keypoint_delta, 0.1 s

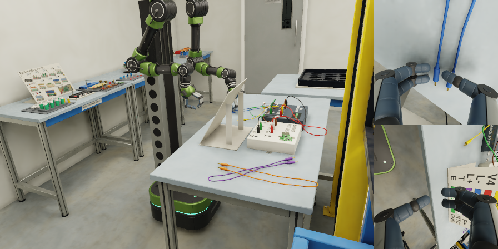R 28 545 1659, 49 84 -25, 75 -55 -38, 19, tips 0 -18 129, 12 18 131, -12 17 131. L 254 636 1841, -6 100 0, 32 2 -95, 20, tips 0 19 130, 12 -18 131, -12 -18 131. Base. Camera 1505, -3 36 93, 100 7 0

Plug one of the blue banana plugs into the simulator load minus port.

R500500500503498498496502502t500499500i500500500m500500500 L500511501498501503501501495t500501500i500500500m500500500 B500500500
